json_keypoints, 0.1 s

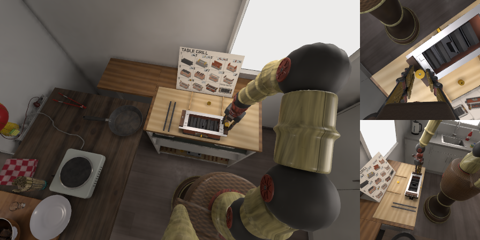R 488 85 140, -1 0 -100, 38 92 -1, 35. Base. Camera 34 215 1045, 38 15 -91, 36 -93 0
{"arm": {"points": [489.4, 85.5, 259.5, 477.3, 59.9, 139.7, 498.3, 110.8, 139.4]}, "base": [0.0, 0.0, 0.000]}

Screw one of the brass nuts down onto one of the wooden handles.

{"arm": {"points": [490.3, 84.7, 259.9, 487.0, 74.9, 140.0, 489.6, 94.9, 139.9]}, "base": [0.1, 0.2, 0.000]}
